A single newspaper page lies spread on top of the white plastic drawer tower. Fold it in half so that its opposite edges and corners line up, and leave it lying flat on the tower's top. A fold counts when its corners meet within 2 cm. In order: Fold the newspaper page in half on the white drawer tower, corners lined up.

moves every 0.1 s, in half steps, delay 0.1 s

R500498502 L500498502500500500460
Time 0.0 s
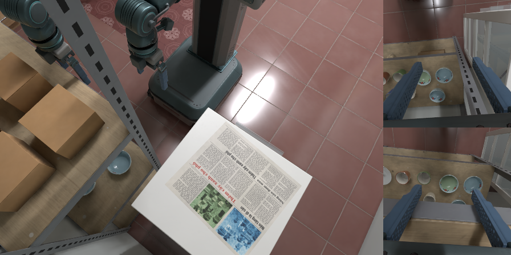C571 R416661347500600500580500440080e426598370 L473661344500600501580500440080e488598363

R505498507500502500500 L511498494500494502460
R513498514498506498500 L525498481499486504460
R524496520498510498500 L542496465500478508500
R533496524497514496500 L556496455500472510460
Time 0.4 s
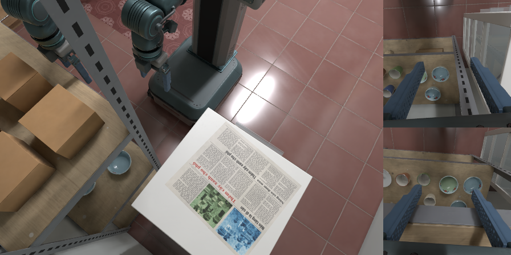C571 R417661348501600499578499438080e427598372 L476661341498600500584502446066e491598362

R537496523497518496500 L565496449500468512464
R537496521499520496500 L567494446500466512500
R540496515499520494500 L567494446502464512500
R538498509497520494500 L567494446504466511500
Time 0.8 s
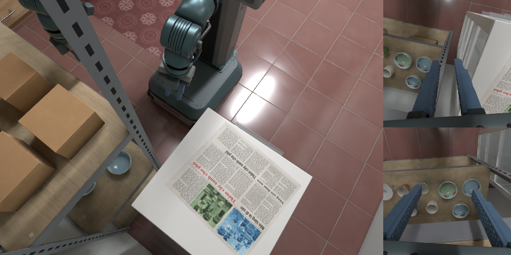C571 R427661353504600497567495426080e433598379 L492660327487599500595513473023e509598351

R538498505497522494500 L569494448505466513500
R535496499497524494500 L570492450505466513500
R535496493499524494500 L572492450506466511500
R538496487499526494500 L576492449508466511500
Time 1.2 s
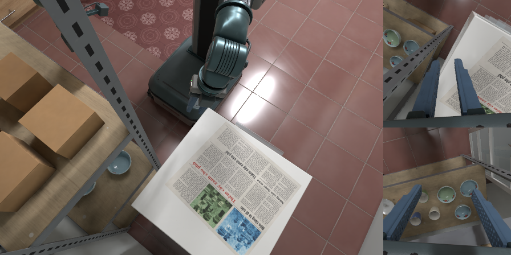C571 R433661353507600495555492417080e437598380 L505660317478598500597522495023e522598343

R541496482498528492500 L578492448511468512500
R547496479498530490500 L580490448511468512500
R550494474498530492500 L580490448510468510500
R553494469498530492500 L580488448512468510500
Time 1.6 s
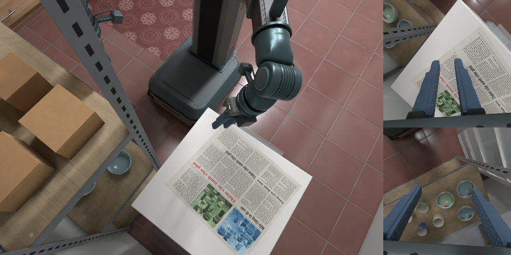C571 R445660347511599492532488406080e444598377 L525658303468595501592531525023e545598327

R555494467498532490500 L578488448514468511500
R553494467498532488500 L576488449514468511500
R553494467500532488500 L573488453516470511500
R549494470500532490500 L567486457516470511500
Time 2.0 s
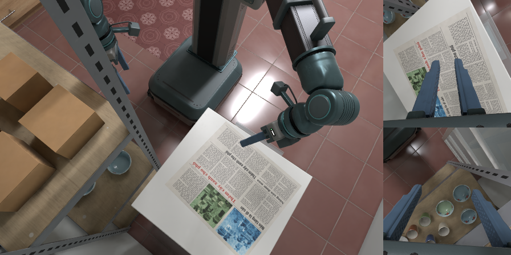C571 R455660340516598488510486401080e450598374 L540656293460592503581534547023e559598317

R545494471500530490500 L561486458516470509500
R541492472502528489500 L558486460518470509500
R539492472502528487500 L554484463520470508500
R537492472500528488500 L550484464520472510500
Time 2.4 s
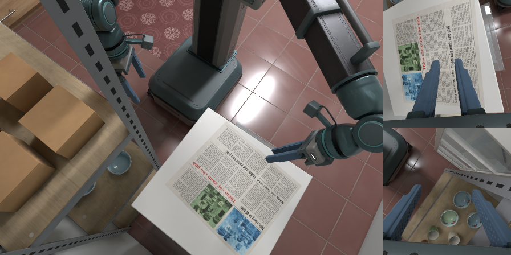C571 R465659333521597485486488402080e456598368 L553654283452588505565531569023e575598305

R535492473502528489500 L548482464520474510500
R534492473502528489500 L548482466522472508500
R531492472502528489500 L545482467524472508500
R532492474502526489500 L541482470524474508500
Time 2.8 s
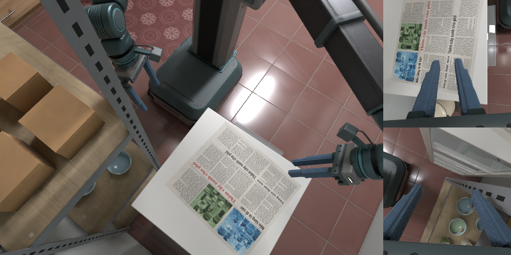C571 R473658326525595482464491407080e460598364 L564651274445583509547522586023e590598294

R531492472504526487500 L539480470524476508500
R529490472504526487500 L537480472524476508500
R524492475502522489500 L530482476522478506500
R517492482500518492500 L519484484519482504500
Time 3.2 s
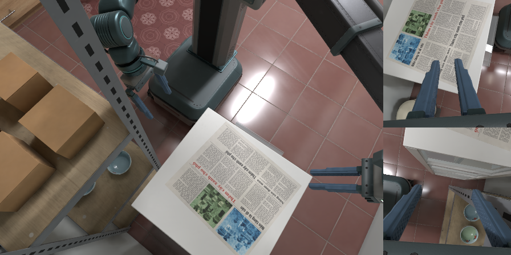C571 R480657319530593478445498417080e464598358 L573647266438577513527505596023e604598282

R510494490501512496500 L511488492511490502500
L506492499504496501500
hold
hold
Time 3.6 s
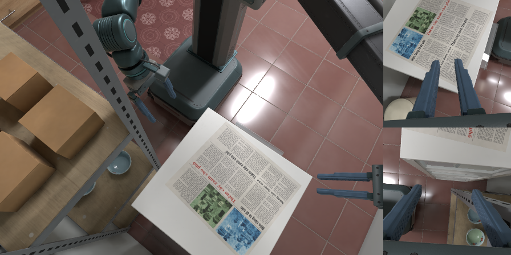C571 R482656317530593477440500420080e465598357 L575646265436575515522500598023e606598279

L498496502
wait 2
L499496504
hold
L499494504
hold
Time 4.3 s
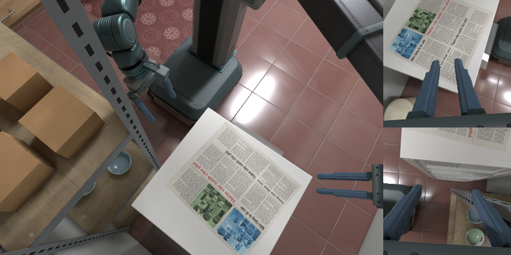C571 R482656317530593477440500420080e465598357 L575646265436575515522500598023e606598280

hold
L498496502
R498502502e500506500 L498502502e500506500
R498514502e500518500 L499514504e500518500
R500530502e500532500 L501528504e502532500
R501542504e504540497 L500540502e500540500
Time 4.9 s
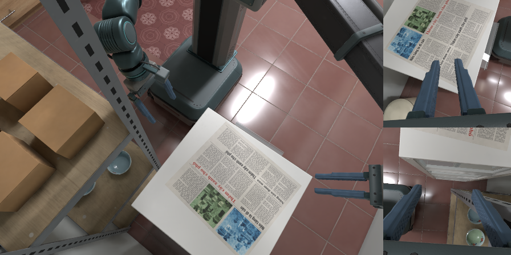C571 R482659317530593477440500420080e465600357 L575648265436575515522500598023e606600280

R501552504e505544495 L500550502e496544501
R498552502e505544495 L498552502e494544501
R498552502e503544495 L498548502e496544501
R500552502e502542498 L500546502e500542500
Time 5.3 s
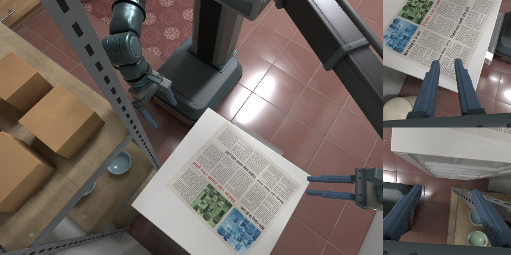C571 R482670317529593478440500420080e465610356 L575659265437577514522500598023e605610280

R500548502e500542500 L501544504e502542500
R500550502e500542500 L501546504e500542500
R499548504e500542500 L498544502e500542500
R499550504e500542500 L498546502e500542500
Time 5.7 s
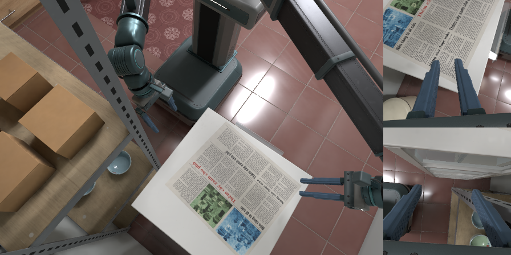C571 R482680317529593478440500420080e465620356 L575669265437577514522500598023e605620280

R498548502e500542498 L500544502e500542500
R500542502e498542500 L500538502e504542499
R500530502e494536503 L500526502e508536498
hold
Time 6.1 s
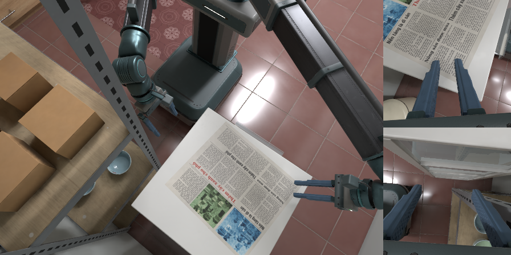C571 R482690317530593478440500420080e465631357 L575679265436575515522500598023e606631280

hold
hold
hold
hold
L497498505500508498500
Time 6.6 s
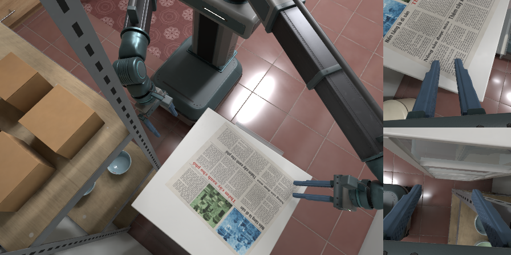C571 R482690317530593477440500420080e465632357 L575679265436575515522500598023e606632280

L497502507499514496500
L495510507496520491500
L496516509495522485500
L495518507495514485500
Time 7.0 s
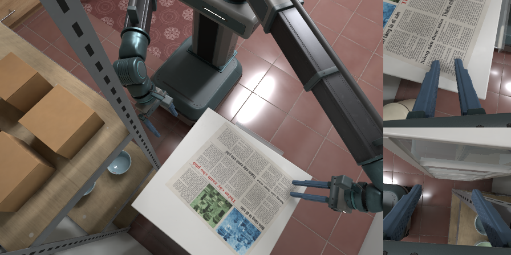C571 R482690317530593477440500420080e465632357 L574682266444580521535500594023e601632277

L498514502493504487500
L500506502497500493500
L500500502
hold
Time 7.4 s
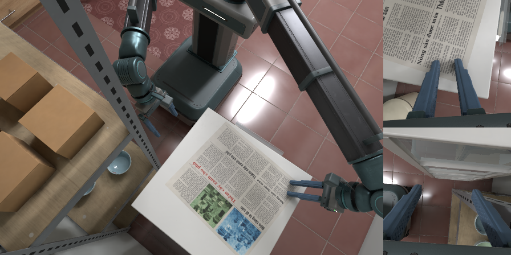C571 R482690317530593477440500420080e465632357 L574684266449584520537500593023e598632278

hold
L492500512500498498500
L484502523497496496500
L474502536497496496500
L467502541500494498500
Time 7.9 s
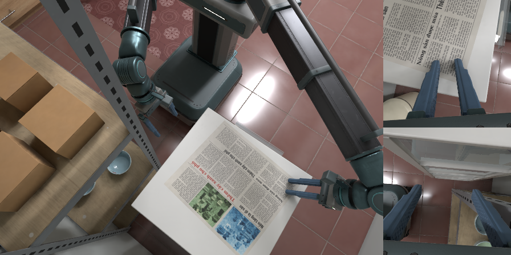C571 R482690317530593477440500420080e465631357 L572684268450584519536500593023e596631280

L464502544500494498500
L462502546500494500500
L462502546500492500500
L462502546500492498500
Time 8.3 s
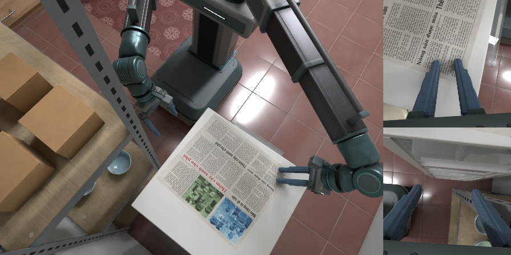C571 R482690317530593477440500420080e465632357 L565684278449584516531500595023e589632293

L462502546500494498500
L462502546500494500500
L467502539500494500500
L475502529
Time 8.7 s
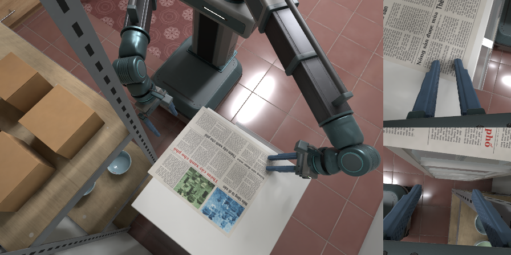C571 R482690318530593477440500420080e465632357 L559684286448584514527501596023e585632301

L485502517500498498500
hold
hold
hold
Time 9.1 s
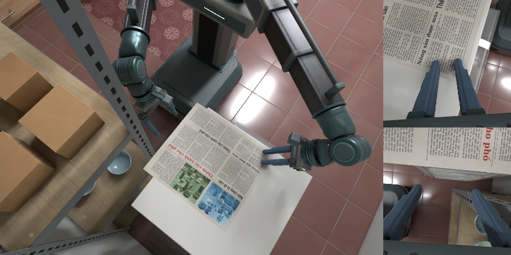C571 R482690318530593477440500420080e465632357 L557684290448584513525500597023e582632305

R510498488500500498500
R524498475497500496500
R536492465495500493500 L494502503
R543484461489500486500
R540474466486500478500
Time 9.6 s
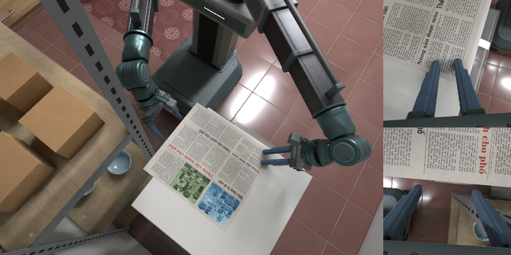C571 R488688312534590474440500420080e468632352 L557684290448584513525500597023e582632305

R535464473481500473500
R537460472481500473500
R545458467481500475500
R550460462483500477500
